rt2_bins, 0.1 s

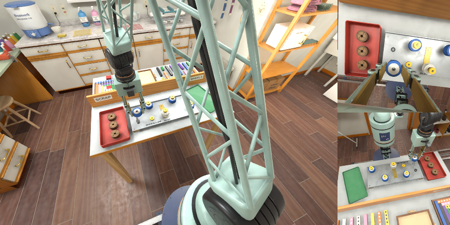R 605 194 115, 0 -2 -100, 0 -100 2, 56. Camera 53 184 707, 61 -22 -76, -33 -94 0

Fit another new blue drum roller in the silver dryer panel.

0 128 129 124 128 128 128 194
